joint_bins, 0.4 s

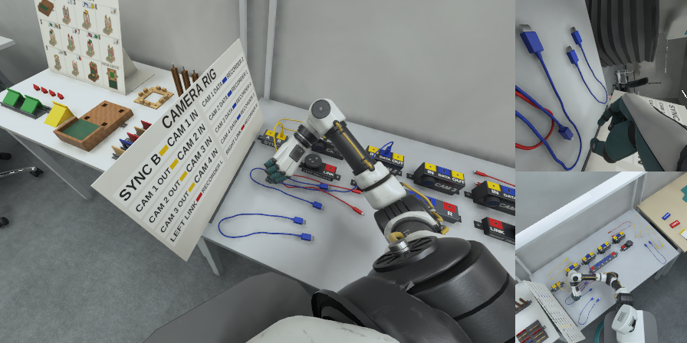R joints 16 45 101 98 -101 -125, 423 -286 848, 43 43 -79, -71 71 -1, 13, tips 15 27 124, 15 66 125, 6 43 75, -10 40 66, -22 39 60. Torso joints 311. Base. Head -29 50. Camera 88 -41 1403, 52 -31 -80, -48 -88 3

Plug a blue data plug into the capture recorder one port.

137 131 108 130 104 105 35 128 128 128 128 128 128 128 128 128 128 128 128 128 128 128 128 128 128 128 128 128
